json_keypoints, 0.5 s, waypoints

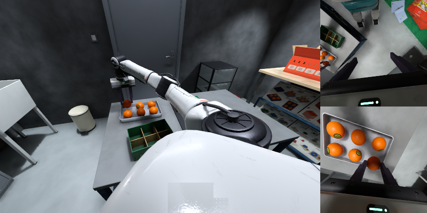R 570 -530 81, 8 -5 -100, 67 74 2, 53. L 439 47 440, 0 0 -100, 0 100 0, 128. Base. Head -64 35. Camera 108 -79 475, 35 -73 -58, -90 -43 0
{"right": {"points": [560.0, -523.2, 200.9, 545.3, -556.5, 80.9, 594.1, -502.7, 82.0]}, "left": {"points": [438.6, 47.1, 559.9, 438.7, 121.1, 439.9, 438.7, -26.9, 439.9]}, "base": [0.0, 0.0, 0.000], "head": [-1.122, 0.619]}

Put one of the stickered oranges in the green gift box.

{"right": {"points": [497.9, -481.0, 259.2, 487.2, -502.7, 136.6, 534.0, -451.1, 143.3]}, "left": {"points": [437.8, 46.9, 559.8, 437.9, 120.9, 439.8, 437.9, -27.1, 439.9]}}
